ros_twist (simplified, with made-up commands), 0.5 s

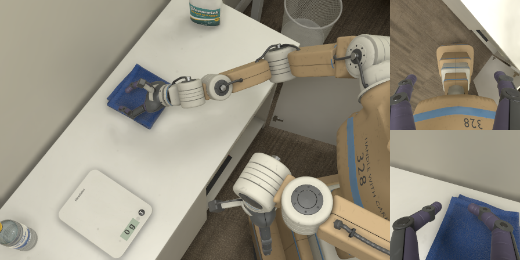R 608 -456 809, 77 -35 -54, -43 -90 -2, 43, tips 0 -31 146, 0 29 147. L 362 -8 1111, -7 0 -100, 0 -100 0, 126, tips 0 75 146, 0 -74 147. Camera 490 146 1996, -5 -37 -93, -98 20 -3

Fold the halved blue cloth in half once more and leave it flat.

right_twist: {linear: {x: 0.056, y: 0.034, z: -0.024}, angular: {x: 0.00, y: 0.06, z: -0.37}}
right_gripper: {position: 0.043}
right_thumb: {thumb_x: 0.000, thumb_y: 0.000, thumb_z: 0.000}
right_index: {index_x: 0.000, index_y: 0.000, index_z: 0.000}
left_twist: {linear: {x: 0.000, y: 0.000, z: 0.000}, angular: {x: 0.00, y: 0.00, z: 0.00}}
left_gripper: {position: 0.126}
left_thumb: {thumb_x: 0.000, thumb_y: 0.000, thumb_z: 0.000}
left_index: {index_x: 0.000, index_y: 0.000, index_z: 0.000}
